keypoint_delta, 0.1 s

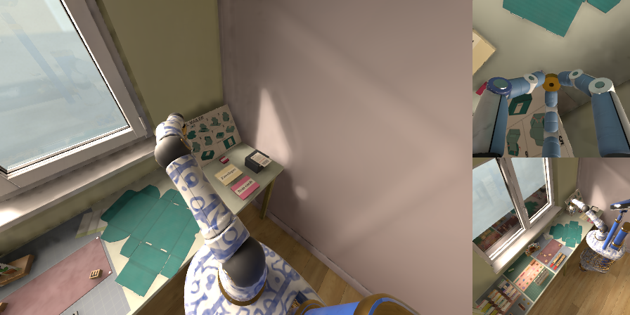R -274 628 630, -1 100 0, -90 -1 43, 18, tips 0 -18 146, 15 9 145, -14 8 145. Base. Head -46 44. Camera 1537, 0 69 72, 100 0 0

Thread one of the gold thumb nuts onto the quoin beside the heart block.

R559497490491500514513501486t500511495i485491492m513493493 B500500500
